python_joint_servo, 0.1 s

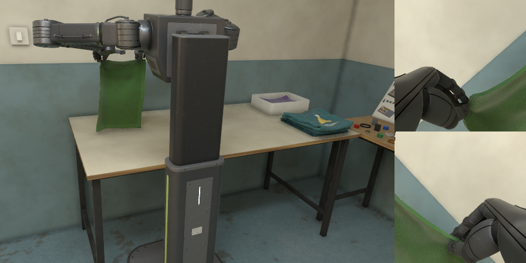R joints 101 16 -114 111 21 -80 107, 561 30 382, 53 1 -85, 84 13 52, 0, tips 14 28 104, 19 39 105, 4 39 106, -10 38 103, -23 40 92. L joints 86 63 -100 128 9 -65 91, 554 211 376, 52 1 -85, -85 -1 -52, 0, tips 14 -37 101, 19 -50 105, 3 -49 104, -10 -44 102, -23 -46 92. Torso joints 870. Base. Camera -1141 533 658, 83 -43 -36, -44 -90 6
right.servo_j([1.759, 0.273, -1.983, 1.943, 0.372, -1.395, 1.866])
right.gripper.move(0.000)
right.move_thumb(0.014, 0.028, 0.104)
right.move_index(0.019, 0.039, 0.105)
right.move_middle(0.004, 0.039, 0.106)
right.move_ring(-0.010, 0.038, 0.103)
right.move_little(-0.023, 0.040, 0.092)
left.servo_j([1.494, 1.098, -1.750, 2.233, 0.151, -1.132, 1.587])
left.gripper.move(0.000)
left.move_thumb(0.014, -0.037, 0.101)
left.move_index(0.019, -0.050, 0.105)
left.move_middle(0.003, -0.049, 0.104)
left.move_ring(-0.010, -0.044, 0.102)
left.move_little(-0.023, -0.046, 0.092)
torso.move(0.870)
base.move(0.000, 0.000, 0.000)

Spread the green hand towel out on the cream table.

right.servo_j([1.868, 0.359, -2.039, 1.989, 0.348, -1.367, 1.914])
right.move_thumb(0.015, 0.050, 0.096)
right.move_index(0.016, 0.027, 0.099)
right.move_middle(0.004, 0.033, 0.102)
right.move_ring(-0.010, 0.038, 0.102)
left.servo_j([1.528, 0.970, -1.710, 2.202, 0.136, -1.230, 1.602])
left.move_thumb(0.015, -0.048, 0.097)
left.move_index(0.017, -0.039, 0.101)
left.move_middle(0.003, -0.045, 0.102)
left.move_ring(-0.010, -0.045, 0.102)
left.move_little(-0.023, -0.047, 0.092)
